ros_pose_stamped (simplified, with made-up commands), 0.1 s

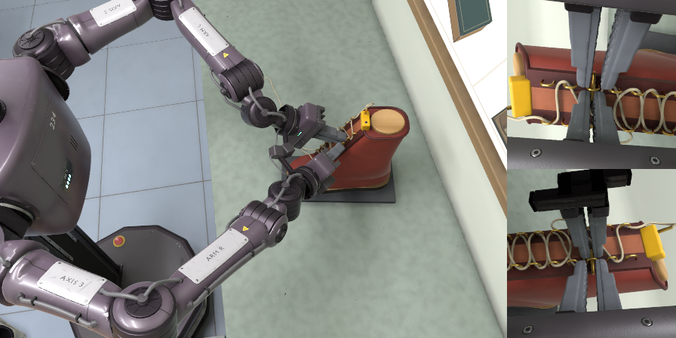R 699 62 218, 61 73 -31, 49 -4 87, 9. L 711 100 214, 87 -6 -49, -49 2 -87, 3. Base. Camera 565 -500 1103, -5 51 -86, 100 -3 -8
right_pose: {position: {x: 0.6989, y: 0.0624, z: 0.2178}, orientation: {x: 0.425, y: 0.688, z: 0.583, w: 0.082}}
right_gripper: {position: 0.0085}
left_pose: {position: {x: 0.7109, y: 0.0996, z: 0.2136}, orientation: {x: -0.591, y: 0.627, z: -0.374, w: 0.343}}
left_gripper: {position: 0.0030}
base: {forward: 0.0000, left: 0.0000, turn_left: 0.000}

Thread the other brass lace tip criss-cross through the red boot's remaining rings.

right_pose: {position: {x: 0.7035, y: 0.0680, z: 0.2158}, orientation: {x: 0.425, y: 0.688, z: 0.583, w: 0.083}}
right_gripper: {position: 0.0093}
left_pose: {position: {x: 0.7114, y: 0.0984, z: 0.2142}, orientation: {x: -0.581, y: 0.635, z: -0.379, w: 0.340}}
left_gripper: {position: 0.0004}
base: {forward: 0.0001, left: 0.0000, turn_left: 0.000}
